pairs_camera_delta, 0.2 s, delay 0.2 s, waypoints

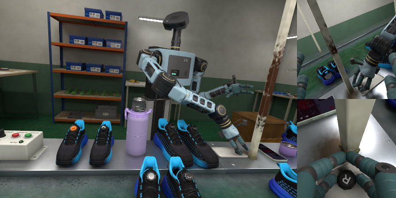R 464 247 782, 55 83 -3, -32 17 -93, 0, tips 19 -8 131, 19 6 131, -19 21 132, -19 -22 132. L 540 -42 939, -34 23 -91, -91 17 38, 112, tips 19 66 131, 19 -66 131, -19 -66 131, -19 66 131. Base. Camera 399, 9 -97 -21

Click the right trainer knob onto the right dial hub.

R: position x=+0 y=-8 z=-2 rotation rx=-0.1 ry=+0.0 rz=+0.0 thumb thumb_x=+0 thumb_y=+2 thumb_z=-2 index index_x=+0 index_y=-4 index_z=-3 middle middle_x=+0 middle_y=-7 middle_z=-2 ring ring_x=+0 ring_y=+7 ring_z=-2 | L: position x=+0 y=+0 z=+0 rotation rx=+0.0 ry=+0.0 rz=-0.1 | base forward=+0 left=+0 turn_left=+0.0
